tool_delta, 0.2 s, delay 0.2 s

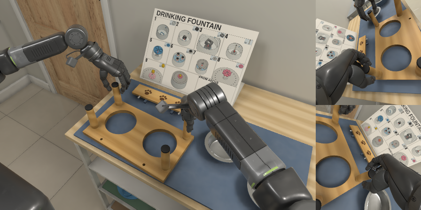R 80 577 483, 0 100 -1, -8 1 100, 33, tips 14 23 124, 21 72 125, 4 70 125, -13 70 121, -28 72 109. L -168 577 652, -1 100 0, -99 -1 17, 33, tips 15 -22 125, 22 -71 126, 5 -70 125, -13 -69 122, -28 -71 109. Base. Camera 681, -2 71 70, 100 2 0

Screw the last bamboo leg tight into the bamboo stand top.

R499500499499500418501t500499500i500500500m500501500r500502500l500502500 L500500500501500419501t500501500i499500500m499499500r500497500l500497500 B500500500
